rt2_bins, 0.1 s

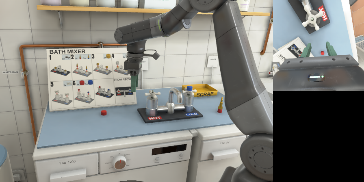R 599 -133 149, 1 1 -100, -47 88 0, 52. Base. Camera 71 589 471, 54 -76 -36, -81 -59 3

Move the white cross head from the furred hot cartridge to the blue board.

0 116 120 132 128 127 114 135 128 128 128
